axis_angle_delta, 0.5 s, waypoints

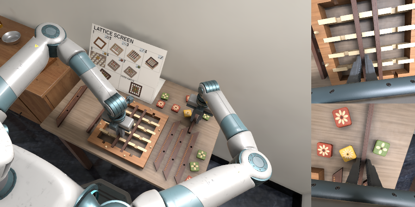R 658 -326 21, -1 0 -100, -2 -100 0, 19. L 421 -25 33, 0 2 -100, -1 -100 -2, 11. Base. Camera 99 -303 940, 51 18 -84, 42 -91 5

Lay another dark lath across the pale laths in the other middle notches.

right position: 0.0 0.0 -0.4; gripper: 0.0
left position: 0.0 0.2 -0.6; rotation: -0.99 0.10 -0.06 0.8; gripper: 2.5
base: 0.0 0.0 0.0
